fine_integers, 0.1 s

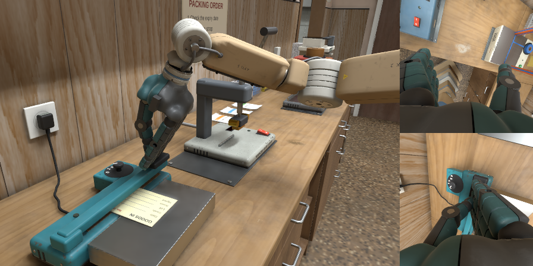R 552 -630 147, 35 -23 -91, -79 45 -41, 0, tips 0 12 181, 43 23 197, 14 23 197, -14 23 197, -43 23 197. L 303 345 431, 33 13 -93, 86 -44 25, 156, tips 0 97 180, 43 -93 183, 14 -93 183, -14 -93 183, -43 -93 183. Camera 589 35 433, -23 -90 -37, -97 24 2
55248,-62971,14723,-14520,25040,-5610,0,0,1208,18093,4273,2341,19709,1424,2349,19709,-1424,2345,19709,-4273,2338,19708,30320,34463,43094,25421,16267,5464,15640,0,9662,18023,4273,-9339,18342,1424,-9339,18342,-1424,-9339,18342,-4273,-9339,18342

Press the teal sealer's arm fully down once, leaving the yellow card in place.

54992,-63103,12799,-14460,25054,-5444,0,0,4273,15743,4273,937,19408,1424,1622,19624,-1424,1622,19624,-4273,1597,19614,30246,34488,43108,25423,16272,5487,15640,0,9662,18022,4274,-9340,18342,1425,-9340,18342,-1424,-9339,18342,-4273,-9340,18342
